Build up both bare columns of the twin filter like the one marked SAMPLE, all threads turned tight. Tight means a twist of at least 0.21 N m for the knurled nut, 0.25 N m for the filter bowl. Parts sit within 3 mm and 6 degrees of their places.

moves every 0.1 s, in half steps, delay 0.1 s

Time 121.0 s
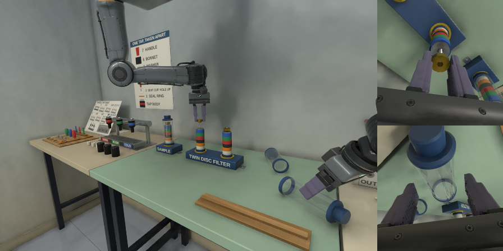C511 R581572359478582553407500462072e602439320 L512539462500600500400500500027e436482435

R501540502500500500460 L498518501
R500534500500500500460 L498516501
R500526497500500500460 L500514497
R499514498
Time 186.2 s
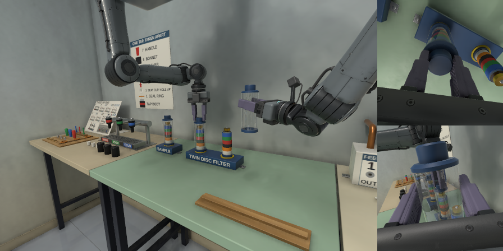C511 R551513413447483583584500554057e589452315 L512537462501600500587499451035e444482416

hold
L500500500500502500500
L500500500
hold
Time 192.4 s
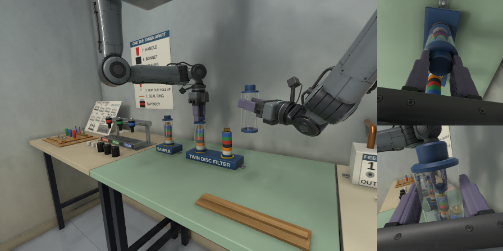C511 R551513413446483583584500554057e589452315 L512537463500600500578500563035e436482419

L500500500498606501500
L501500502500566500500
L500500503500524500500
hold
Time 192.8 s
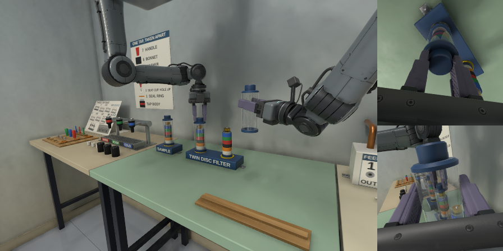C511 R550514413447483583584500554057e589452315 L512537462500600500600500508034e440482417

hold
L500500500500548500500
L500500500500594500500
L502500499500608500500
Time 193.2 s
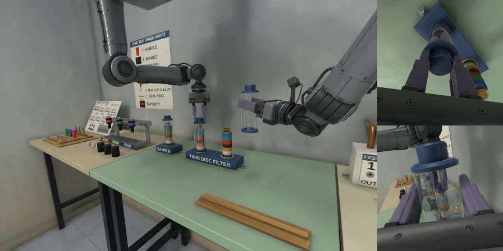C511 R551513413447483583584500554057e589452315 L512537463500600500599500484034e442482417

L500500500500606500500
L500500500500566500500
L500500500500524500500
hold
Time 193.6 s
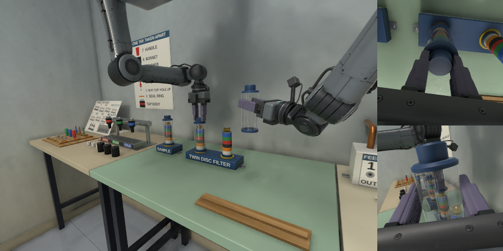C511 R551514413447483583584500554057e589452315 L512537462500600500573500431033e446482416

hold
L500500500500506500514e494500499
L500500500500510500500e493502500
Le497500500
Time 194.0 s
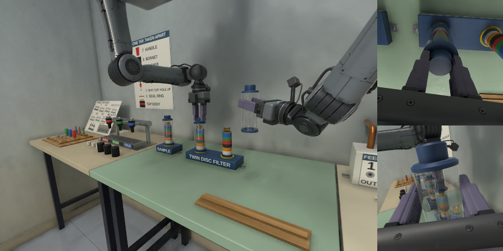C511 R551514413446483583584500554057e589452315 L512537463500600500571500429033e445482416

hold
hold
hold
hold
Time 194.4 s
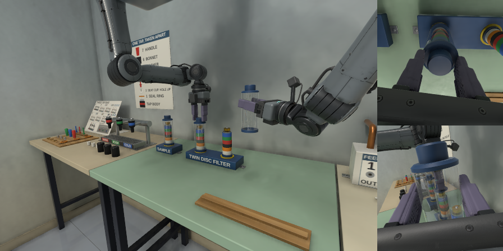C511 R551514413446483583584500554057e589452315 L512537462500600500569500428047e445482416

L500500500500454500500
L500500500500408500500
L500500500500394500500
L500500500500398500460
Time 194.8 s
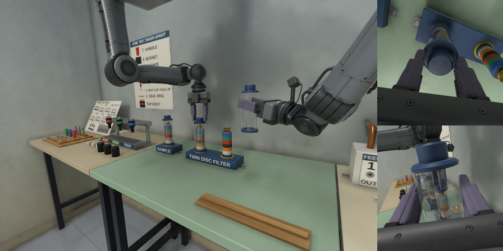C511 R550514413446483583584500554057e589452315 L512537463500600500597500476047e441482417

L500500500500428500460
L500500500500464500460
L502500499500486500460
L500500500
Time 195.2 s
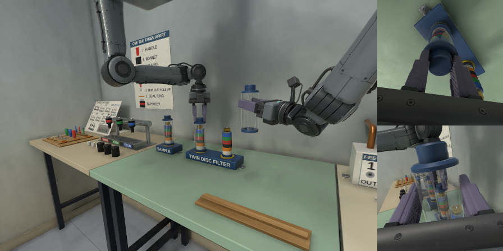C511 R551514413447483583584500554057e589452315 L512537463500600500599500510034e439482418

hold
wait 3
L500500500500526500500
L500500500500550500500
L500500500500538500500
